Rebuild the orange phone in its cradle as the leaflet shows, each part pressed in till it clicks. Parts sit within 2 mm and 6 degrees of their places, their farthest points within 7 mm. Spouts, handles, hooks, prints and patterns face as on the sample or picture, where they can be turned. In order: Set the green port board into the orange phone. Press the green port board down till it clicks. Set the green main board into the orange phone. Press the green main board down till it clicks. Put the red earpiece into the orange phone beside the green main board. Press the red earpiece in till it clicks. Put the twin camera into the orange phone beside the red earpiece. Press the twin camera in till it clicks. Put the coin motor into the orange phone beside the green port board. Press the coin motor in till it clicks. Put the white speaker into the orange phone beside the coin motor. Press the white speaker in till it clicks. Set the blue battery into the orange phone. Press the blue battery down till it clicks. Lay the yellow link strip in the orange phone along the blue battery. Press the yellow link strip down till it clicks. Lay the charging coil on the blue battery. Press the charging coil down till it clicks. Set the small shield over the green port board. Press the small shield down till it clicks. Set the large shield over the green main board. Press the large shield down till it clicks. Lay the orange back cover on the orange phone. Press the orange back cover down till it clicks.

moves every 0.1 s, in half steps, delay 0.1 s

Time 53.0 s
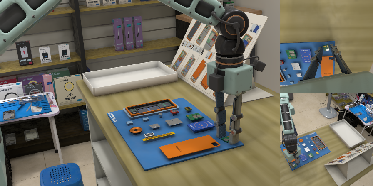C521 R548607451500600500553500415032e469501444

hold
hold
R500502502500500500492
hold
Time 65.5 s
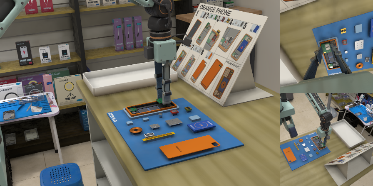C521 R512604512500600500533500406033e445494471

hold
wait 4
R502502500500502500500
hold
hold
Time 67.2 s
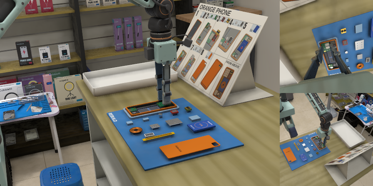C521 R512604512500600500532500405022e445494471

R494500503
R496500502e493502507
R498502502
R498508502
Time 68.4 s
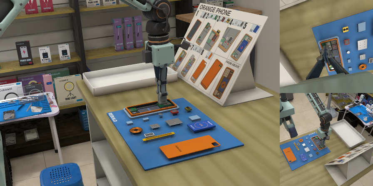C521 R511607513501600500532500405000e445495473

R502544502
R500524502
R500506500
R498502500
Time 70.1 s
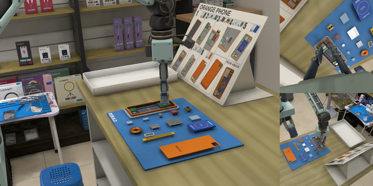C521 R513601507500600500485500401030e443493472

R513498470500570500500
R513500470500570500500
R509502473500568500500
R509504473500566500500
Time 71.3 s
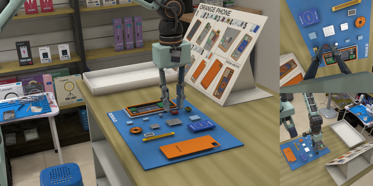C521 R518603495500600500405500468030e441494475

hold
hold
hold
R500504502498500500500
R502508502
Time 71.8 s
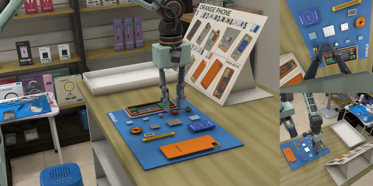C521 R518603495500600500405500468030e441494475

R502510502
R500508500
R500506500
R500506500
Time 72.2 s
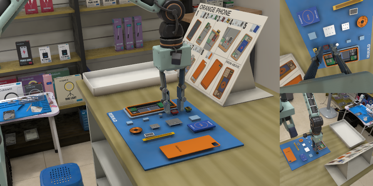C521 R518605495500600499405500468030e442496476

hold
R500500500
R500498500500500500487
hold
R500500500
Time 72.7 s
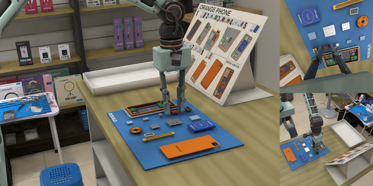C521 R518606495500600499405500468030e442496476

hold
R500500500
R500492500
R500484502500500500496
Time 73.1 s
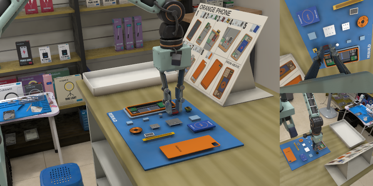C521 R518606495500600499405499468019e442496476

R497484506
R493490511
R486494522
R481496530
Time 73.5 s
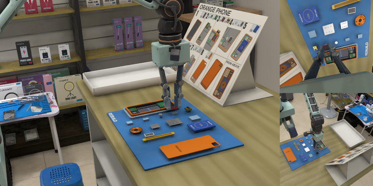C521 R517602497500600499405500468019e441495476

R478498535
R480500534
R485502526
R492504515
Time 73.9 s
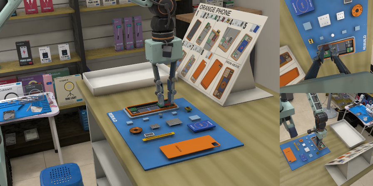C521 R512602504500600499405500468019e437495478

R497506506
R498506504
R500506502
R500504500
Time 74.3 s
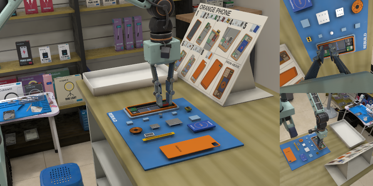C521 R512603505500600499405500468019e437495479

hold
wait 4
R502502500
R502504500
R500506500
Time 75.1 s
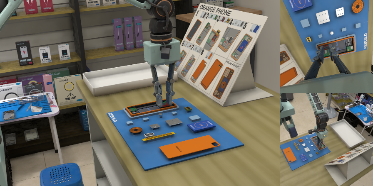C521 R512604505500600499405500468019e437496479

R500506500
R500506500
hold
hold
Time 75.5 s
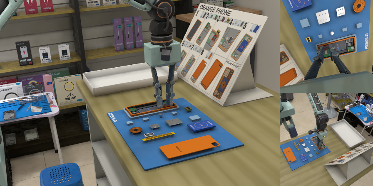C521 R512605505500600499405500468019e438496480

R500500500500500500510
R500500500500500500506
hold
hold
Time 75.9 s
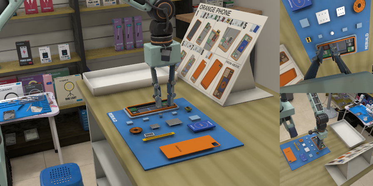C521 R512605505500600499405500468030e438496480

hold
R500498500
R500496500
R500496500
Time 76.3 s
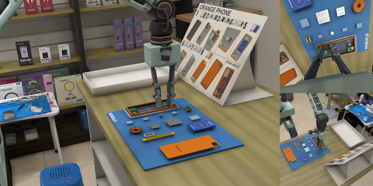C521 R512605505500600499405500468025e438496480

hold
R500500500500500500475
hold
hold
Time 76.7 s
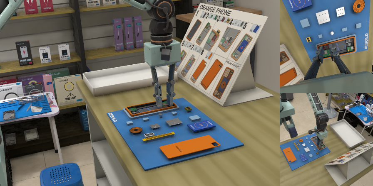C521 R512605505500600499405500468017e437496479

hold
hold
hold
hold
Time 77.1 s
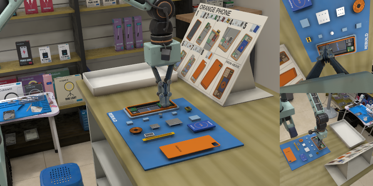C521 R512605505500600499405500468000e437496479

hold
R498500498
R498504498
R500510500
R500514500
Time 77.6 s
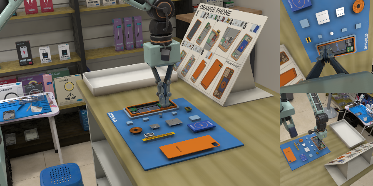C521 R511605505500600499405500468000e437496479

R502518500
R502524500
R502534502
R502540502
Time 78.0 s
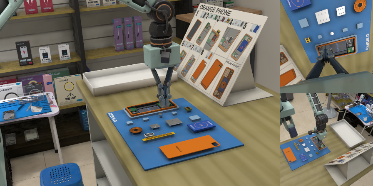C521 R511606505500600500405500468000e438497480

R502546502
hold
R502542502
R504506504
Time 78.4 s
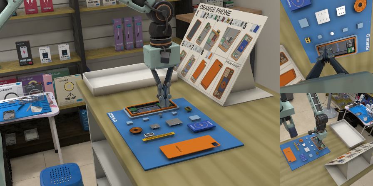C521 R512607505500600500405500468000e438497480

hold
hold
hold
hold
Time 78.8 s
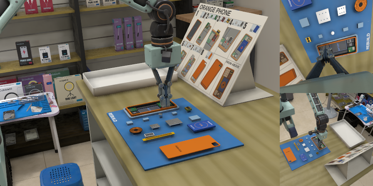C521 R512606505500600500405500468000e438497480

R502506500
R500504500
R500502500
R500500500
R498492498
R498482496
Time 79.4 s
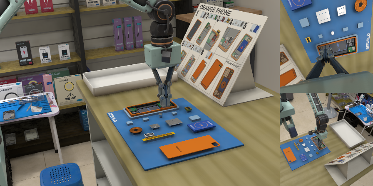C521 R512606505500600499405500468000e438497480

R505480493
R517486492500500500526
R535490486
R550494478500498500500
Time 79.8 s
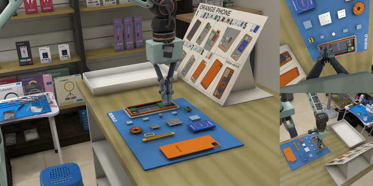C521 R514602504500600499405500468003e438496478

R560496475
R560500475500498500500
R544504481
R525506489
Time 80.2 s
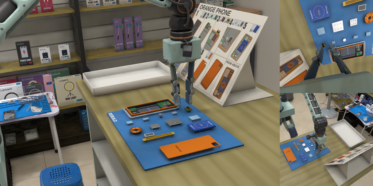C521 R527602499500600499406499466026e447500476

R512506497
hold
R502502500
R500502500
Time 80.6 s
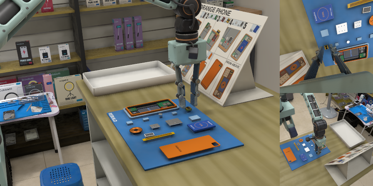C521 R529603498500600499406499466026e450503476

hold
hold
hold
R500504500500498500500
R500508500
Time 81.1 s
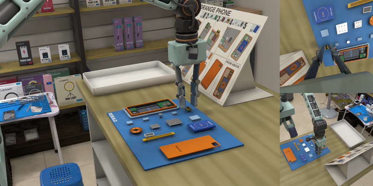C521 R529603498500600499406500466026e450503476

R500510500
R500510500
R500508500
hold
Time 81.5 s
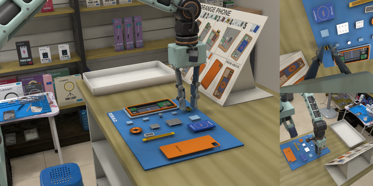C521 R529605498500600499406500465026e450503476

R500502500
R500502500500500500487
hold
hold
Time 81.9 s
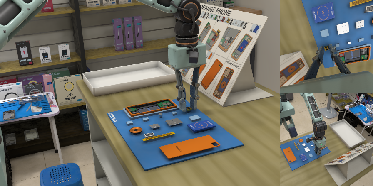C521 R529606498500600499406499465018e450504476

hold
R500498500
R500492500500500500496
R500486500
R494486505
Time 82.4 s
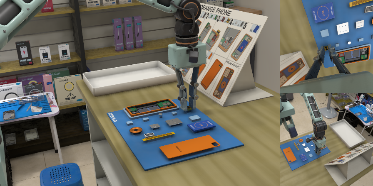C521 R529605498500600499406500465015e450503476

R487488509
R474492517500502500500
R464494524
R459496529500502500500
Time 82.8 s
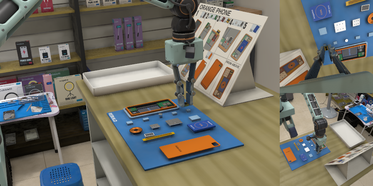C521 R526602500500600500406500466015e448501476

R461498528
R470502519
R481504512
R493504507500502502500
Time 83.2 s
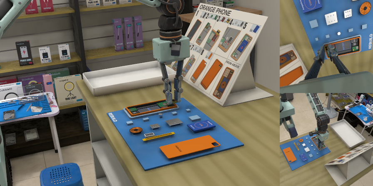C521 R518602505500600500406500467015e442498478

R498506504
R500506500
R500504500
R500502500
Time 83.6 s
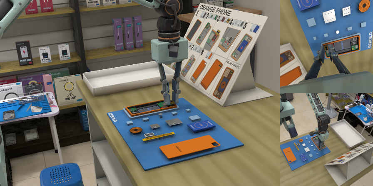C521 R517603506499600499405499468015e442499479

hold
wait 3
R500502500
R500504500
R500504500
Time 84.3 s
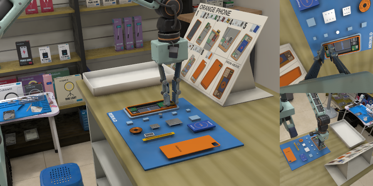C521 R517604506499600500405499468015e442499479

R500504500
hold
R500500500500500500510
R500500500500500500506
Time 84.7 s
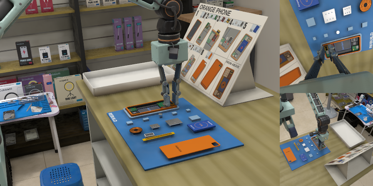C521 R517604506499600500405499468015e442499479

hold
hold
R500500500500500500479
R498500502
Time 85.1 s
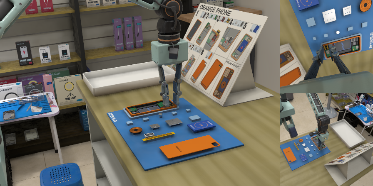C521 R517604506499600500405499468019e442499479

R496500502
R494500503
R494500501
R496504500
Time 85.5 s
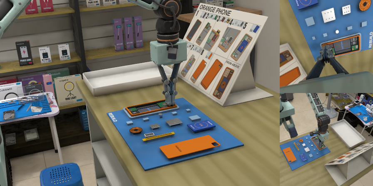C521 R516604507499600500405499468000e441499479

R500508500
R500514500
R500516500
R500522500
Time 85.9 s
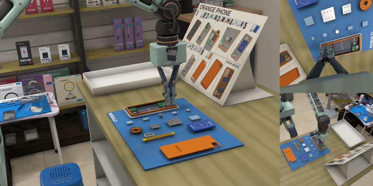C521 R516606507499600500405499468000e441499480

R502530502
R502536502
R502540502
hold
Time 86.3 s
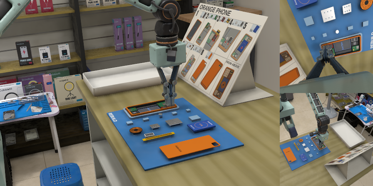C521 R516606507500600500405500468000e442500480

R502538502
R500522500
R500506500
R500502500
hold
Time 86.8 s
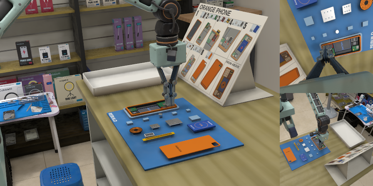C521 R516606507500600500405499468000e441499480

hold
R500494500
R500484498500498500500
R500482496500492500500
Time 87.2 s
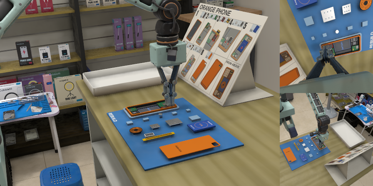C521 R516606507499600500405499468000e441499479

R497488494500484500522
R495494490500470500500e493488495
R490494485500456500500
R488494479500442500500
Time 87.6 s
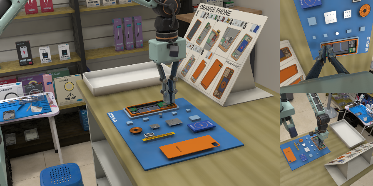C521 R515603505499600500411499455010e440497478

R489494475500436500500
R487496475500432500500
R487498475500430500500
R487498475500430500500
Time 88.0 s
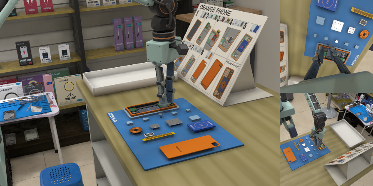C521 R513601500500600500441500419022e440491472

R489500475500432500500
R487502475498432500500
R487502477500432500500
R487504477500438500500
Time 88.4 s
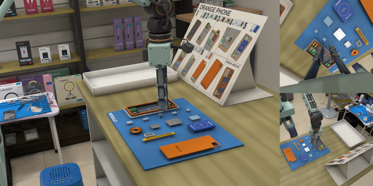C521 R510601495500600499490499401022e441486466

R492504479500448500500
R493506487500464500500
R497506494500478500500
R498506496
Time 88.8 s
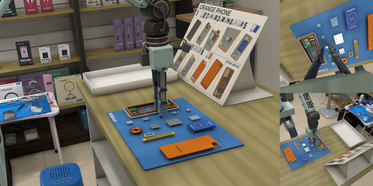C521 R508602491500600500528500404022e441483461

R500506498
hold
hold
hold
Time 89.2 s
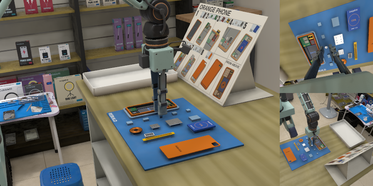C521 R508603490500600500532500405022e442484461

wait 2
R500504500
R500508502
R500510502
R500508500
